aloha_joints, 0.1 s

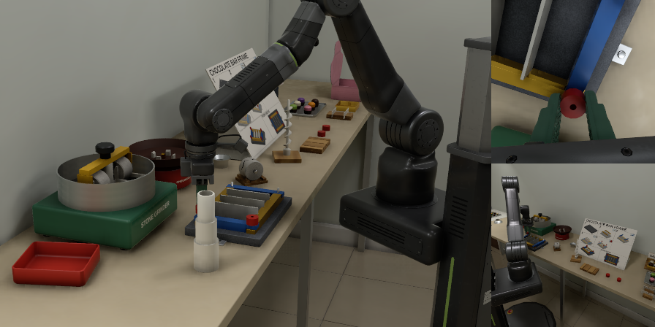R joints -83 45 78 0 56 -157, 195 535 61, 0 0 -100, -86 51 0, 24. Torso joints 408. Base. Camera -958 1314 639, 75 -58 -32, -61 -79 1
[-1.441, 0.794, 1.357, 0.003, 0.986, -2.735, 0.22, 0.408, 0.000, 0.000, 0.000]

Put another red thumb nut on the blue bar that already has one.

[-1.441, 0.802, 1.358, 0.003, 0.979, -2.925, 0.00, 0.408, 0.000, 0.000, 0.000]
